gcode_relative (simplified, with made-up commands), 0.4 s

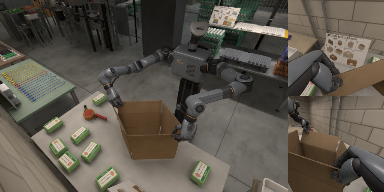R 710 -200 402, -23 46 -86, 77 62 13, 0, tips 17 37 123, 24 51 125, 6 52 125, -13 52 122. L 721 225 395, 15 -52 -84, -75 -62 24, 0, tips 18 -28 123, 23 -43 122, 6 -43 123, -12 -44 119. Base. Camera 1180 390 1154, -57 -46 -68, -60 80 -4

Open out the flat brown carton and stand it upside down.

T1 G91 G1 X7.5 Y28.7 Z-6.2 A0.1 B0.1 C5.4 S0.0
T2 G91 G1 X28.8 Y-25.5 Z-6.1 A-0.3 B-0.1 C5.5 S0.0
